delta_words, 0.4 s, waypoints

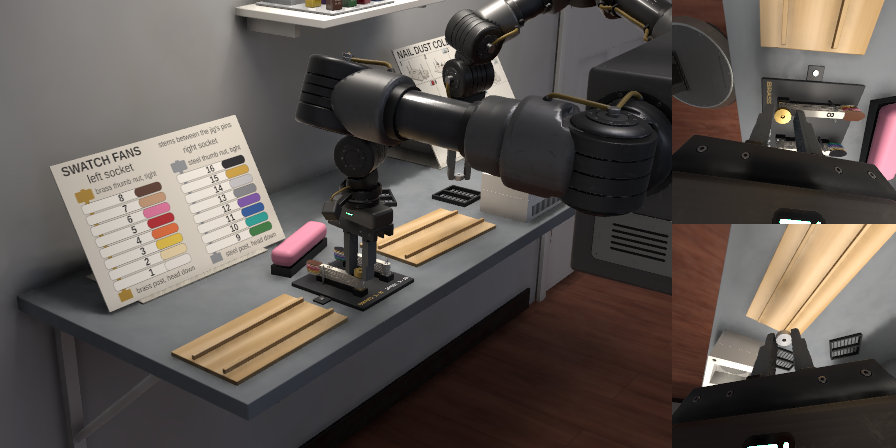R 241 620 1810, -1 98 20, -100 0 -5, 21. L 40 687 1504, 0 100 0, -67 0 74, 29. Base. Camera 743, 0 37 93, 100 0 0

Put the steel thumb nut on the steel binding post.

R left 5 down 13 away 20 tipaway 0 close 20 L down 1 ccw 55 B500500500
